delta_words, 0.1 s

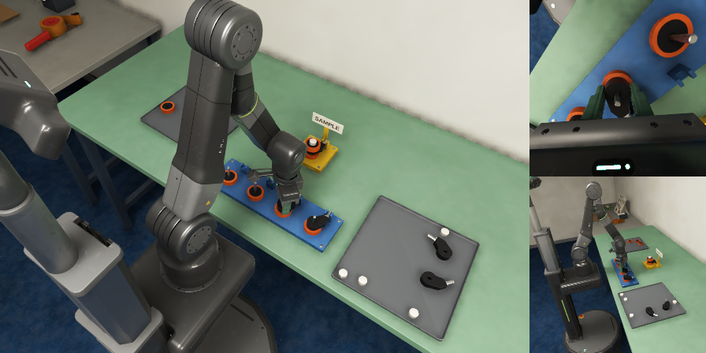R 62 933 656, 0 100 0, -23 0 97, 37. Base. Camera 982, 1 78 63, 100 -1 0

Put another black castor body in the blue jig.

R down 1 near 1 tipaway 0 close 13 B500500500
